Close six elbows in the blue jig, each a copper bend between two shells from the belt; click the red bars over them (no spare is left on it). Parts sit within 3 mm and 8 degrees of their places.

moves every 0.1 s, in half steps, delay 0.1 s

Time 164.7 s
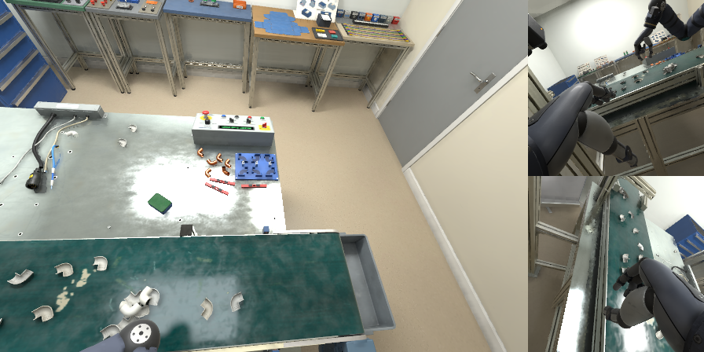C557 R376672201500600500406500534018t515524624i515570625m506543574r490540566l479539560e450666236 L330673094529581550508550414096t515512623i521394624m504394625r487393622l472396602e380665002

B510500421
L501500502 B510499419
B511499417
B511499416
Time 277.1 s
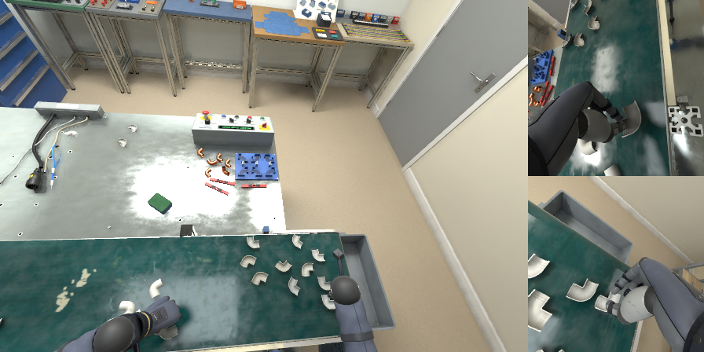C557 R588706264478598499598522497004t515533624i515561626m506543574r491540566l478539559e576654184 L453712245480597489420478445000t515461625i517448626m507456569r490460561l478460556e375677201

L498498501
R497500499 L500500500
R486496497500494500500 L501508504
R470490495500486500500 L502516506
R441486492500474500500 L501518504
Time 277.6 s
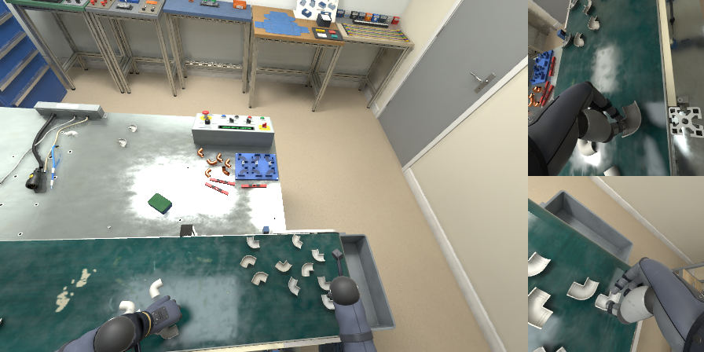C557 R586706264478598499598522499004t515533624i515561626m506543574r491540566l478539559e577654184 L454712246480597489420477445000t515461625i517448626m507456569r490460561l478460556e375677201

R413482488501462502500 L501518502
R391486486501450502500 L500514500
R377492483498444501500 L499510498t501496499i500503499r500499499l500500499
R370498481498442501500e497504503 L499506498t500499500i500501500r500500499l500500499
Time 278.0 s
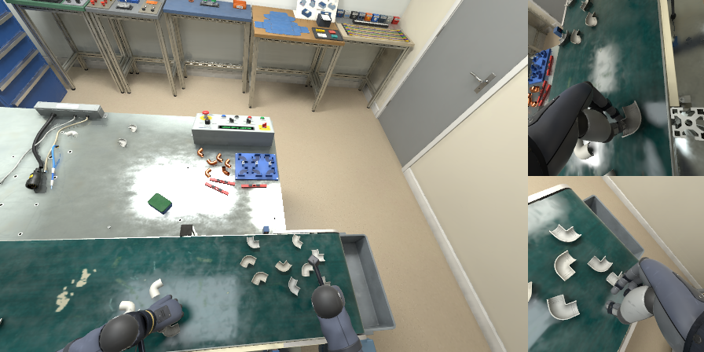C557 R568703261479598493594522526004t515533624i515561626m506543574r491540566l478539559e579655180 L454716246480597489420477445000t515461625i517448626m507456569r490460561l478460556e376678200

R368498482500442500500 L500504500t500501500i500499500r500501500l500500501
R368498482500442500500 L500502500t500502500i500498500r500500501l500500501
R368500482499442503500 L498496501t500503500i500497500
R368500482499444503500 L496474500499496498500t500504500i499494500
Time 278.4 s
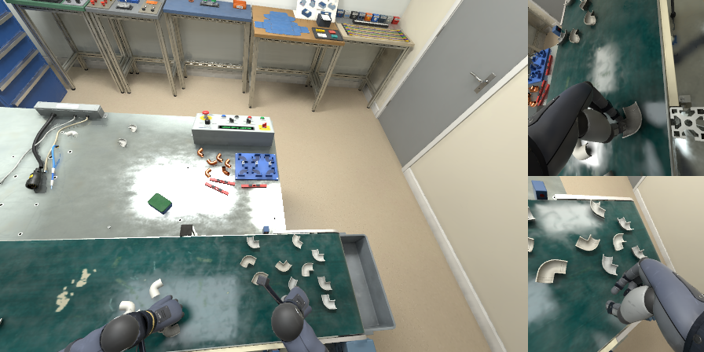C557 R539702257485598485574521564004t515533624i515561626m506543574r491540566l478539559e576657183 L454717246480597489420477445000t515463625i517448626m507456569r490460561l478460556e376679200

R368498482498444501500e464514540 L486448502498488494500t500506499i498487500m500500503r500500502l500500501
R370500481500442500500 L443438504494466485500t500504499i499490499m500500504l500500502
R367498480501442502500 L400440504490444476500t500501500i499495499m500500504r500500502
R364498479501442502500 L373458501488438475500i500499500r500500502e394500441
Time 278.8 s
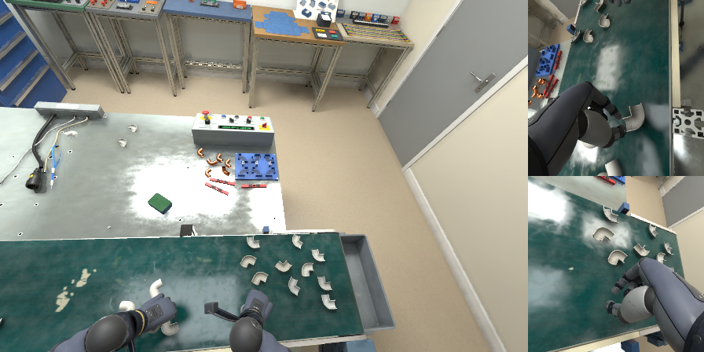C557 R511702253493598479539522589004t515533624i515561626m506543574r491540566l478539559e568661191 L449708247488598485426481435005t515468624i516440626m507456571r490459563l478460557e370677199

R364498479500442500500 L364476501488440477500m500500501r500500502l501500501e396496430
R369502480500442500500 L364490501488444481500r500500502l501501502
R374508482498444501500 L366496498488448486500l500501501
R386516484499450503500e433508538 L367498497488454492500m500500501l500501501
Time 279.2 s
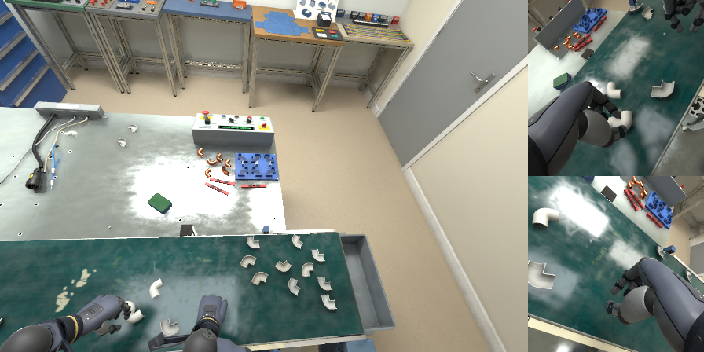C557 R481702248503597478496522597004t515533624i515561626m506543574r491540566l478539559e554665202 L421701246515596477460485410005t515468625i516439626m507456574r490459565l479460559e348677184

R403522485501458502500 L367498497490462497500
R435520488501470502500 L367500496492468501500
R463514493501482502500 L369502495491470506500
R484508498500492500500 L370502494493474509500
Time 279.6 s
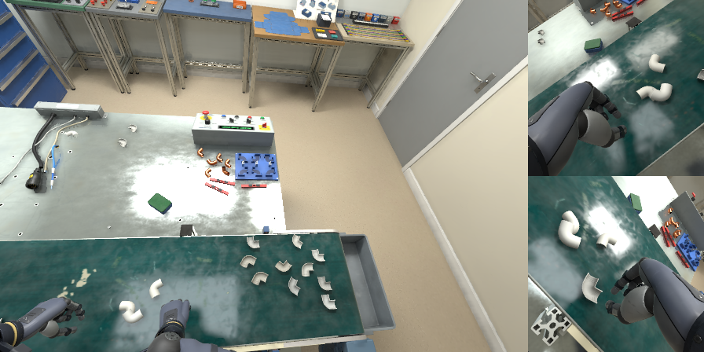C557 R460706245510597480465523591004t515533624i515561626m506543574r491540566l478539559e541667208 L391701246526594476488479403005t515468625i516439626m507456574r490459566l478461560e333671168

R497502499500498500500 L372502493494480513500
L370504494495484515500
L371506491497486519500
L371510491497486520500
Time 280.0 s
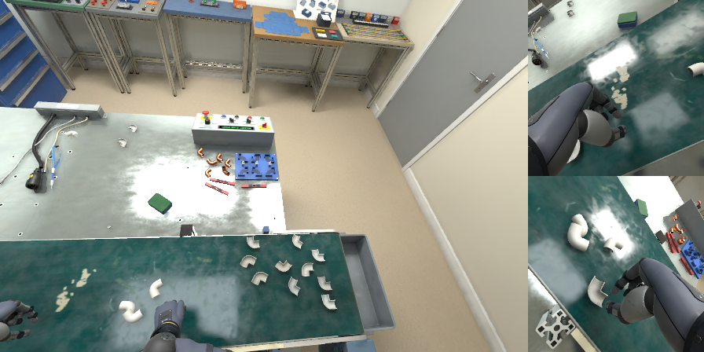C557 R458707244511597480461522589004t515533624i515561626m506543574r491540566l478539559e539667209 L362702244522595476507474404005t515468625i516439626m507456574r490459566l478461560e324662158

L374514493500488522500
L387518492500492522500
L406518492501496519500
L436514496501498513500
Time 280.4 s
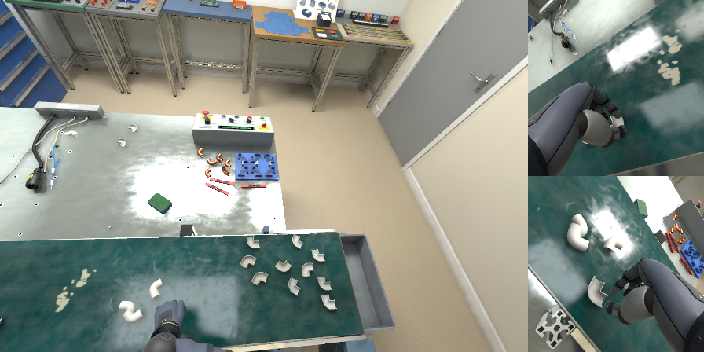C557 R458707244510597480462522590004t515533624i515561626m506543574r491540566l478539559e539667209 L334705242509597477519475405005t515468625i516439626m507456574r490459566l478461560e320655151

L461508499501498508500
L482504499
hold
hold
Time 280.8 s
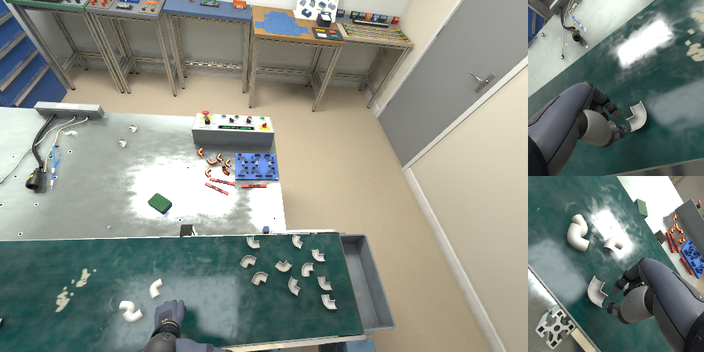C557 R458707244510597480462522590004t515533624i515561626m506543574r491540566l478539559e539667209 L324707242503597477522477405005t515468625i516439626m507456574r490459566l478461560e319653149

hold
R498506505500508500500 L503508501500498500500
R497516510500516500500 L503518503
R499530507 L501532504
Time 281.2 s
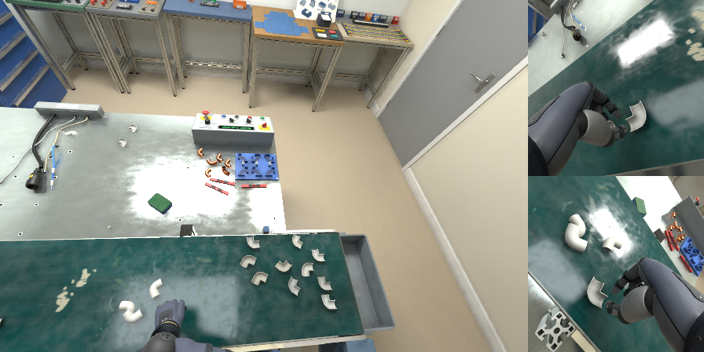C557 R458708245509597480465522591004t515533624i515561626m506543574r491540566l478539559e539668209 L324708242503597478523477405005t515468625i516439626m507456574r490459566l478461560e319654150

R501540502 L501540502
R500536500 L502534499
R500524500 L502524499
R500514500 L500516500
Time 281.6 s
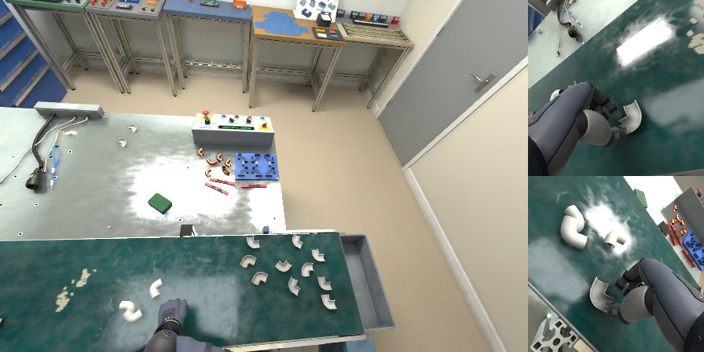C557 R458715246509597479468523592004t515533624i515561626m506543574r491540566l478539559e538671207 L324715242503597478523477405005t515468625i516439626m507456574r490459566l478461560e320657150

R500510500t500503500i500495500 L500510500t500495500i500505500
R500506500t500504500i501495500 L500504500t500494500i500506500
R501504497i501494500 L499504498t500494500i501506500
Rt500503500i501494500 Lt500494500i501506500
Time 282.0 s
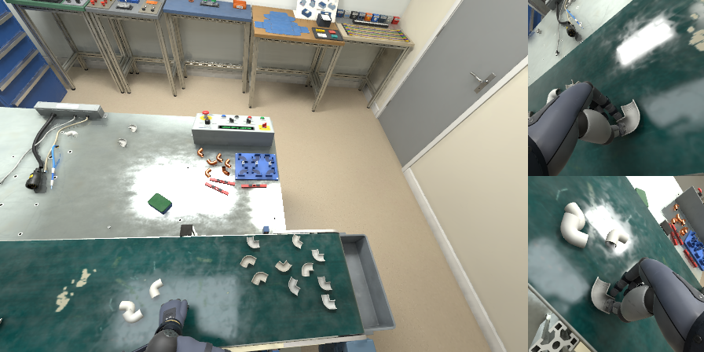C557 R458717246509597480468522592000t515536624i516557626m506543574r491540566l478539559e538672207 L324717242503597478523478405000t515463625i516444626m507456574r490459566l478461560e321658150

Rt500503501i501495500 Lt500495500i501505500
Rt500503500i500496499 L502502499t501495498i501506498m500500499r500500499l500500499
R500498500500502500500t500501500 L502498499m500500497r500500497l501500498
R503478503t501504498i501494498m500500499r500500499l501500499 L506476500500502500500l501500497
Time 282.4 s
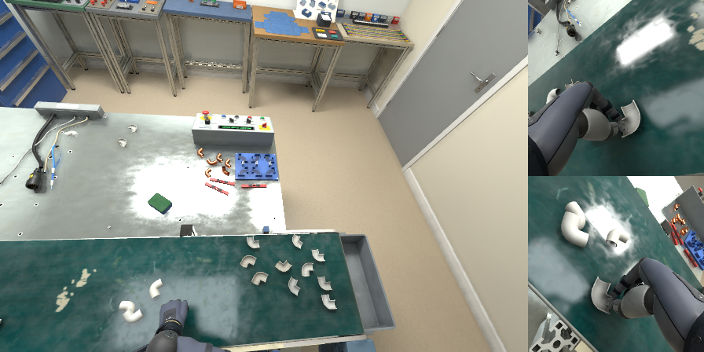C557 R458717246509597479468522592000t515538625i516552626m506543574r491540566l478539559e538672207 L324718242503597478523477405000t515461625i517449626m507456574r490459565l478461559e321658150

R515454509500506500500m500500497r500500497l501500498 L519452503500508500500i500501499m500500497r500500497
R547450531500516500500t501505498l500500497 L558448511500518500500m500500497l500499498e500490515
R582460553500526500500t500505499i500496499m500500497r500500497 L602458517500530500500
R602476567500530500500m500500497l500501498e549472489 L626476523500534500500m500500498r499499499l500499499
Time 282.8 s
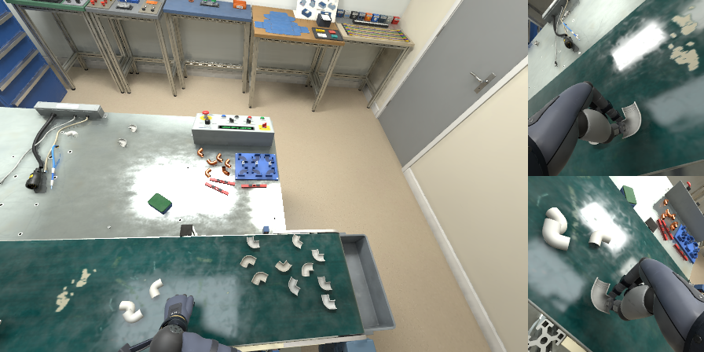C557 R464709250507598479477522595000t515538624i517551625m506543571r491540563l479539557e541669207 L333709243501597478513478403000t515462625i517450625m507456570r491459562l479460556e320656151

R606490571500532500500r499501498e547474488 L630490523500536500500
R606496571500532500500 L630498523500536500500
R604498570500532500500 L627500522500536500500
R604498570500532500500 L629500521500536500500
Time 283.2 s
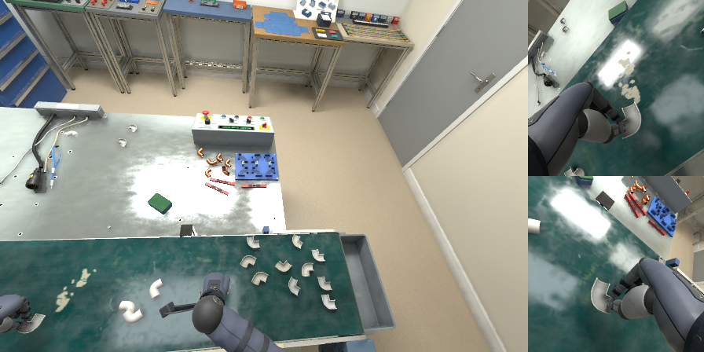C557 R488706266501597477500523597000t515538625i517551626m506543569r490541561l479540555e551664205 L362707249494597478486478404000t515462625i517450625m507456568r490459561l479460555e326663162

R608500571502532499500 L632500522499536498500
R608502571502532499500 L632500522499536498500
R606502570500532500500 L629500521500536500500
R603504568501532497500e494480513 L627500522500536500500
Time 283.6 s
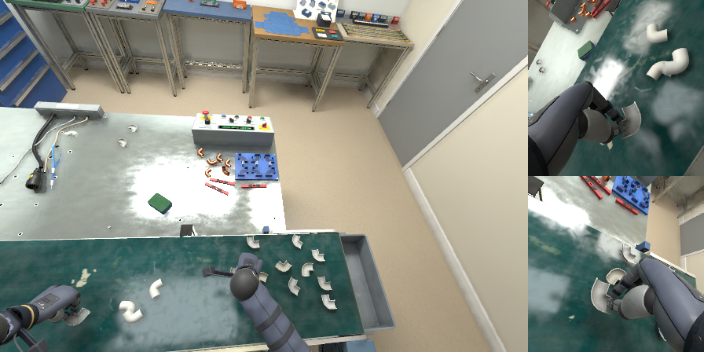C557 R511707282496597477524523594000t515538625i517551626m506543569r490541561l479540555e555661203 L390707254489597480460477411000t515462625i517450625m507456568r490459561l479460555e338671177

R601508569501532497500e486476519 L627500522502534499500
R592514562502528499500 L629500519502534499500
R577520551502524499500 L629500519499536498500
R554518537502516499500 L629502521499536498500
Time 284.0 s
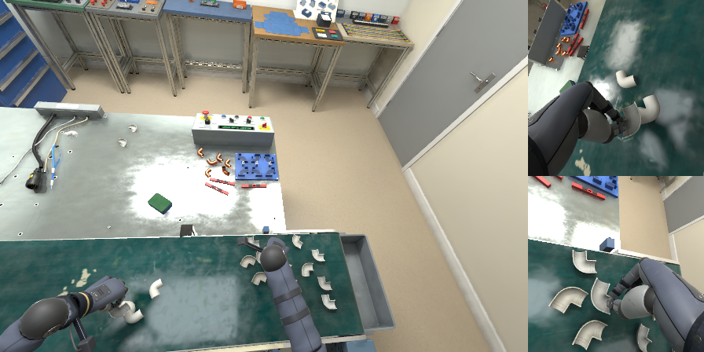C557 R533709296491597479545523586000t515538625i517551626m506543569r490541561l479540555e552657207 L419707259484597484438477425000t515462625i517450625m507456568r490459561l479460555e355674192

R531512522502510499500 L627506520502534499500
R513504510 L613514517502532499500
L594520514502528499500
R497500499501500497500 L566520508502518499500
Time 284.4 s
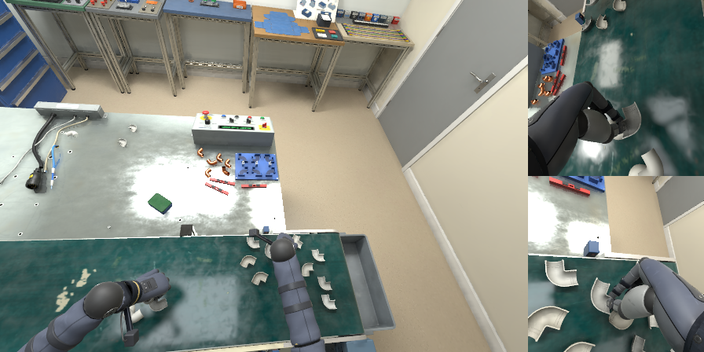C557 R539711301489597480551523583000t515538625i517551626m506543569r490541561l479540555e547656210 L445709263480597488421477444000t515462625i517450625m507456568r490459561l479460555e376674204

R497500499 L538514504502510499500
L514506503
L503502501499502498500
hold
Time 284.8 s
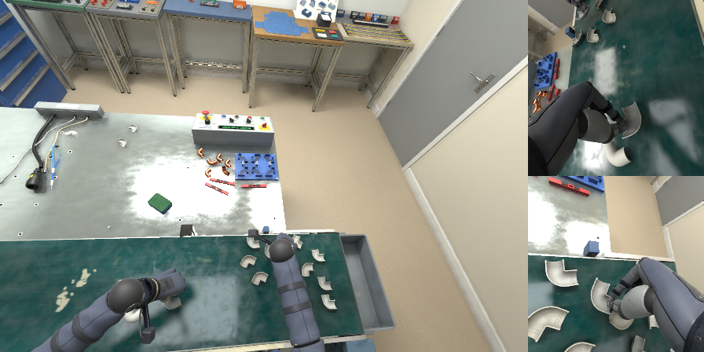C557 R539711300490598480551522583000t515538625i517551626m506543569r490541561l479540555e547656210 L453712265479597490417477450000t515462625i517450625m507456568r490459561l479460555e384673206

hold
L503506503
L506514504
L505518502
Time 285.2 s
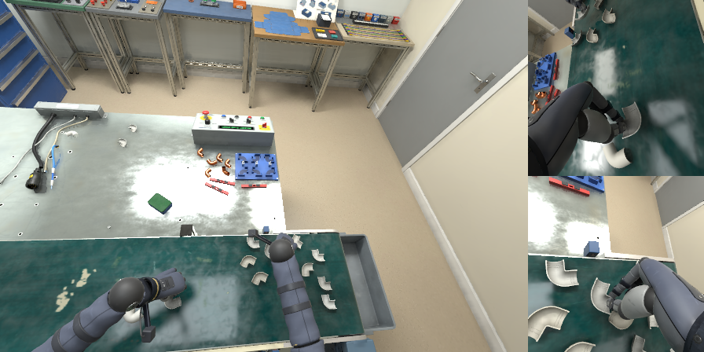C557 R539711300490598480551522583000t515538625i517551626m506543569r490541561l479540555e547656210 L453713265480597490416477450000t515462625i517450625m507456568r490459561l479460555e385673206

R500502500 L500518500
R500508500 L500514500
R500516500 L500510500t501494499
R500520500 L500506500t500498499
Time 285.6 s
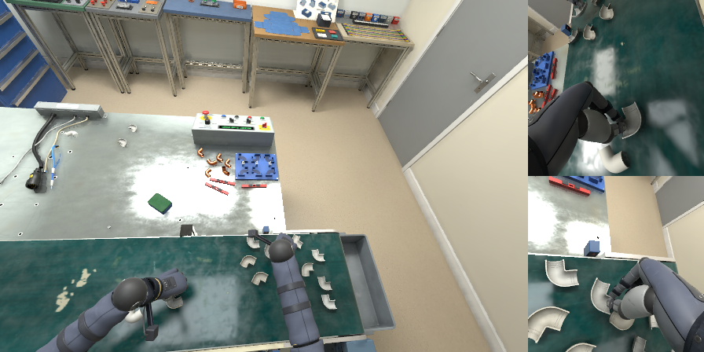C557 R539713301490598480551522583000t515538625i517551626m506543569r490541561l479540555e547656210 L454716265480597490416477450000t515462625i517450625m507456568r490459561l479460555e386674206

R500520500 L500504500t500501500i500499500
R500514500 Lt500502500i500497501
R499510498t501504499i500497499 Lt500502500i499495502
R499506498t500501500i500499500 L499488498t500503500i499494502
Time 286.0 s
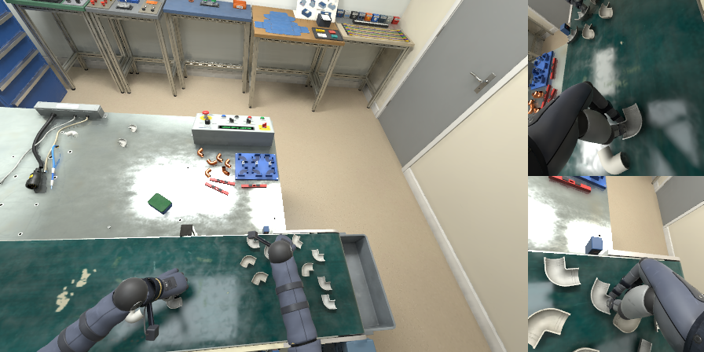C557 R539716301490598480551522583000t515538625i517551626m506543569r490541561l479540555e546658210 L454717265480597490416477450000t515465625i517449625m507456568r490459561l479460555e386675205

Rt500499500i500501500 L499476498t500506499i498489500m500500503r500500502l500500502
R500502500t500498500i500502500 L500466500t500503499i499492499m500500504
R498498501t500497500i499503500 L500460500t500500499i499495499m500500504r500500502
R496478500t500496500i499505500 L500460500t500498500r500500502l500500501
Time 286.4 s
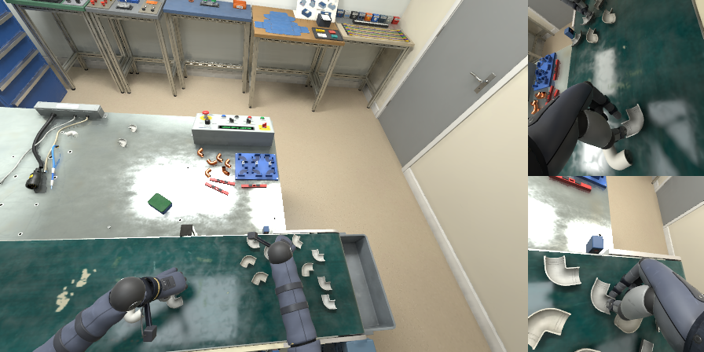C557 R539717300490598480551522583000t515536625i517553626m506543569r490541561l479540555e546658210 L454712265480597490416477450006t515469624i515440626m507456572r490459563l478460557e386673206

R489456494500496500500t500496500i499508500m500500502r500500502l500500502 L499466498m500500502
R459446480500484500500t500498500l500499503 L492472497500496500500r500500502l500500501
R428448466500474500500m500500502r500500502 L485472495502492499500r500501501
R405464456498470501500m500500502r500500502l501499502 L472456490502488499500r500501501l501501501e468488500
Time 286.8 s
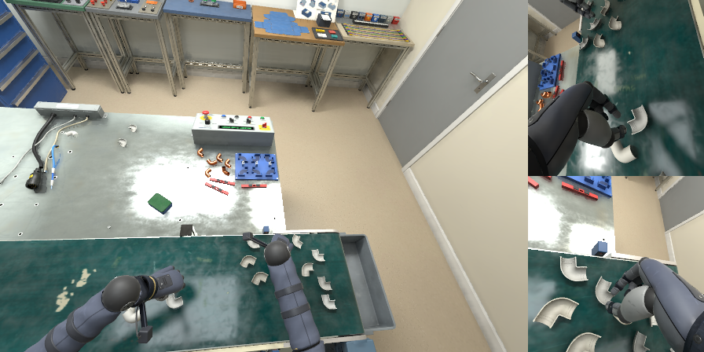C557 R532708298492598480544522587004t515532625i516560625m506544571r490541563l478540557e549657209 L453704265480597490417478448005t515468624i515439626m507456574r490459565l478460558e385671208

R394480452498468501500m500500502r500500502e510504492 L460438486503482497500e456482498
R390490452498466501500m500500502r500500502e499506498 L448426482502476495500
R392494451498466501500m500500502l500500501e492510501 L435422477502474495500
R391498449499468503500e484514504 L422436471502472495500
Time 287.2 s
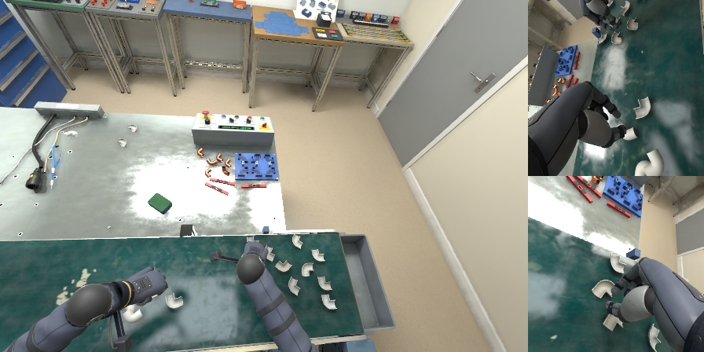C557 R510704287497598478521522595005t515532625i516561626m506543573r490540565l479539559e551658207 L443690261485598490426482436005t515467624i515439626m507456574r490460566l479461559e376668207

R391500449499468503500e479514506 L409456468502472495500
R389500450500466500500e470510512 L401482462503474497500
R390500452500468500500e465510514 L399502463503474497500
R390504452498468501500e457510517 L407512466503476497500
